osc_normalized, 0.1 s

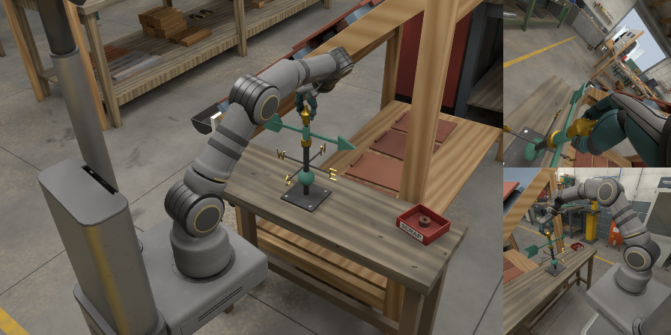R 549 129 1040, 0 0 -100, 9 100 0, 24, tips 13 19 104, 17 57 106, 3 55 105. Base. Camera -363 -721 1758, 51 63 -58, 74 -67 -6

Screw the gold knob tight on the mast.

[0.000, -0.002, 0.000, -0.001, 0.000, -0.307, 0.82, 0.002, 0.027, -0.014, -0.002, -0.017, -0.008, 0.003, -0.011, -0.006, 0.000, 0.000, 0.000]
